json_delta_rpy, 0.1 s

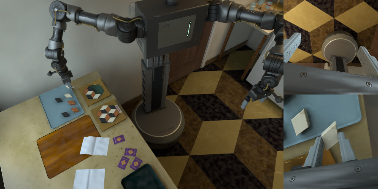R -65 -670 55, 0 0 -100, -100 -7 0, 29. L 571 272 205, 0 0 -100, 0 -100 0, 110. Base. Camera 947 -482 1108, -57 19 -80, 34 94 -2

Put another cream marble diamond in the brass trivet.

{"right": {"position": {"x": 3.6, "y": 16.9, "z": 1.3}, "rotation": {"roll": -0.1, "pitch": 0.2, "yaw": 4.1}, "grip": 0.17}}
